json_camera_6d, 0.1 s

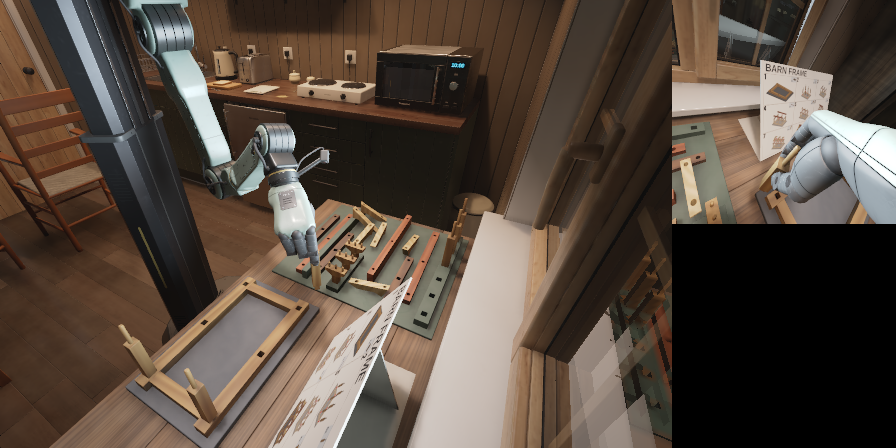R -51 69 705, 20 80 56, 12 55 -83, 5, tips 20 39 148, 22 72 150, 8 54 76, -13 45 70. Base. Camera 594, -2 -82 -57
{"arm": {"position": [-0.051, 0.069, 0.705], "rotation": [0.972, -0.234, -0.009, 0.124, 0.548, -0.828], "gripper": 0.005, "thumb": [0.020, 0.039, 0.148], "index": [0.022, 0.072, 0.150], "middle": [0.008, 0.054, 0.076], "ring": [-0.013, 0.045, 0.070]}, "base": [0.000, 0.000, 0.000]}

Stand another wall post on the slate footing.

{"arm": {"position": [-0.104, 0.077, 0.695], "rotation": [0.982, -0.132, -0.134, -0.038, 0.558, -0.829], "gripper": 0.000, "thumb": [0.022, 0.057, 0.142], "index": [0.025, 0.053, 0.143], "middle": [0.008, 0.054, 0.076], "ring": [-0.013, 0.046, 0.070]}, "base": [0.000, 0.000, 0.000]}
